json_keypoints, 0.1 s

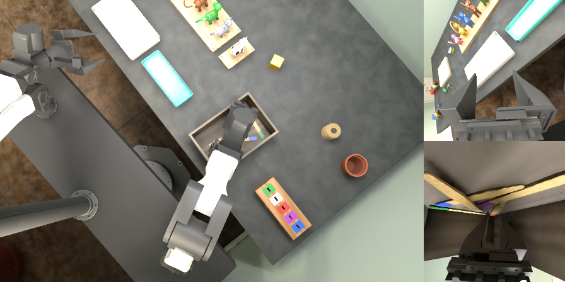R 478 -115 820, 68 33 -66, -39 92 6, 23. L 296 313 904, 77 -3 -63, -47 -70 -54, 75. Camera 277 -196 1814, 8 8 -99, 73 -68 1
{"right": {"points": [396.2, -155.0, 898.3, 486.0, -135.2, 818.2, 469.4, -95.6, 821.0]}, "left": {"points": [203.4, 316.2, 980.4, 274.1, 279.8, 878.7, 318.4, 346.3, 930.1]}}

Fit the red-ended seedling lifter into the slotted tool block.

{"right": {"points": [396.5, -154.9, 898.1, 485.4, -132.8, 818.3, 470.7, -97.6, 820.8]}, "left": {"points": [203.5, 316.2, 980.4, 274.1, 279.7, 878.7, 318.4, 346.2, 930.0]}}
